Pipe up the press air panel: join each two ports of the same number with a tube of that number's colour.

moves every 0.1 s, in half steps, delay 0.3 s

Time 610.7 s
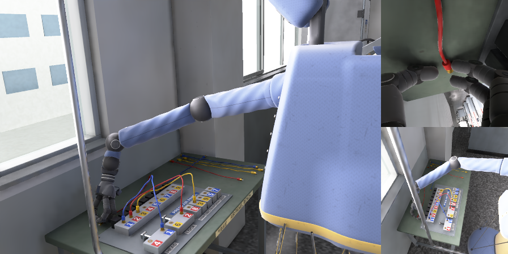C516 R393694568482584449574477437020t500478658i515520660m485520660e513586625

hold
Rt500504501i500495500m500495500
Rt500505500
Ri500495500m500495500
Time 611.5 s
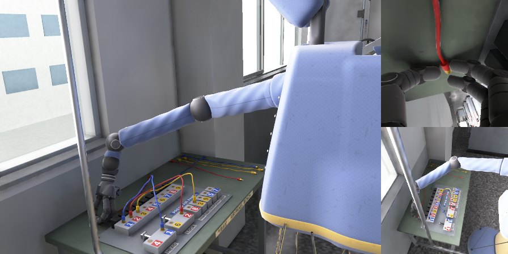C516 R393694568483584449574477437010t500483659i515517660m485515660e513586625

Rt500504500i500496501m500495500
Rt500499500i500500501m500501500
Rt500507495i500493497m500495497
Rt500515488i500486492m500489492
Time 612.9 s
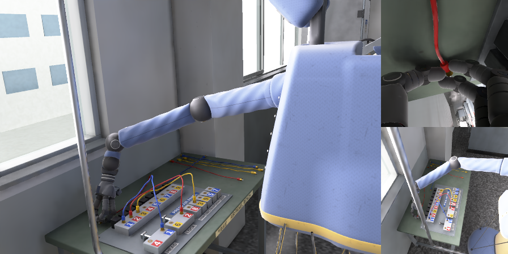C516 R393694568483584449574477437000t500490657i515515659m485500656e513586625

Rt500497499i500504500m500504500
Rt500492500i500509501m500513501
Rt500491501i500511502m500515503
Ri500511502m500513503
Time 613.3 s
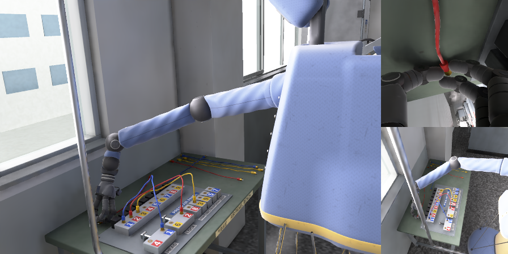C516 R393695568483584449574477437000t500487658i515516658m485502656e513586625

Rt500494502i500505502m500508503
Rt500495502i500498501
Ri500493500
Rt500496502m500501500
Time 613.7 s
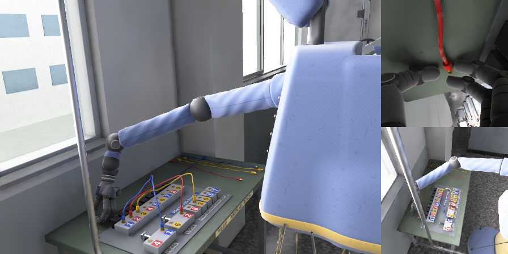C516 R393695568483584449574477437020t500480657i515527660m485517659e513586625

Rt500496502m500501500
Rt500496503i500498500
hold
hold
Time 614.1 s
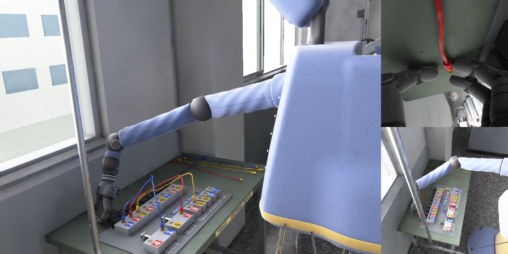C516 R393694568482584449574477437020t500478658i515522660m485520660e513586626

hold
hold
hold
hold
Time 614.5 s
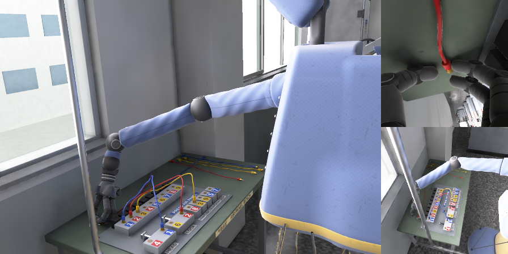C516 R393694568482584449574478437020t500478658i515521660m485520660e513586626

Rt500497503
hold
R502500499
R502498499
R502500499
R502504499
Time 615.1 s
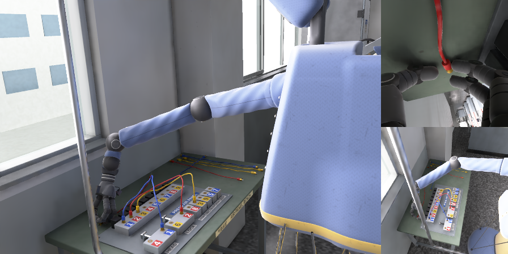C516 R393694568482584449574477437020t500478659i515521660m485520660e513586626

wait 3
R504500499
R504496501
R503500501
R502502499
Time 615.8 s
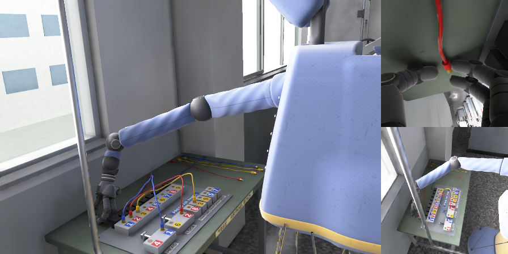C516 R393694568482584449575477437020t500478659i515521660m485520660e513586626

Rt500498501
hold
hold
Rt500505500i500495500m500495500
Rt500505499
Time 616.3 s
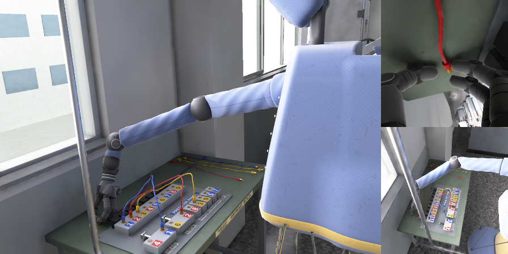C516 R393694568483584449574477437021t500477659i515521660m485520660e514586626

Rt500505499i500495500m500495500
Rt500504500i500495500m500495500
R501500497t500503500i500495500m500495500
Rt500503500i500495500m500495500
Rt500504500i500495500m500495500
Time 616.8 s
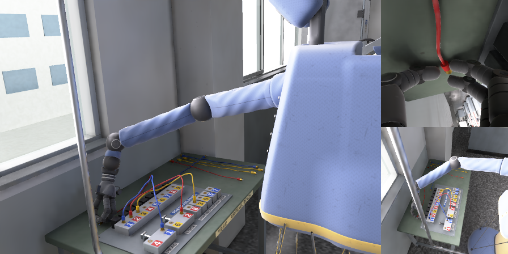C516 R393694569483584449574477437011t500482659i515517660m485515660e513586626

Rt500504500i500495500m500495500
Rt500507495i500494497m500495497
Rt500515489i500487492m500490493
Rt500521483i500481488m500486489
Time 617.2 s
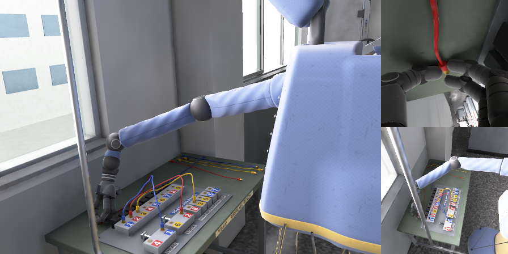C516 R393694568483584449574477437004t500485660i515514660m485509660e513586626

Rt500520485i500480488m500489493
Rt500519487i500478489m500490495
hold
hold
